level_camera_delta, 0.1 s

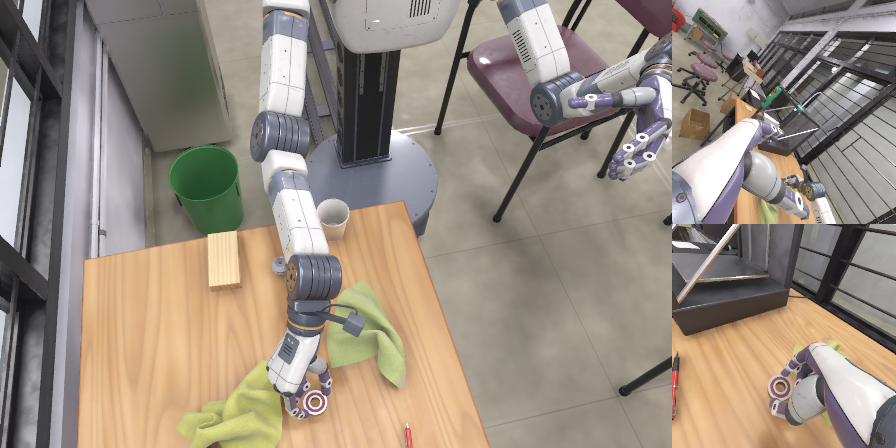R -42 906 228, 31 91 -29, -69 0 -72, 20, tips 15 23 124, 15 72 125, 6 44 65, -10 41 57, -21 40 52. L 364 568 513, -96 10 -25, -24 7 97, 96, tips 15 12 123, 21 -106 124, 4 -106 125, -13 -107 122, -28 -104 102. Base. Camera 1712, -1 85 53, 100 1 0

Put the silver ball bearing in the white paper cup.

R502461531500498500486t501513498i501488497m500500499r499501499l500500499 L500500500 B500500500
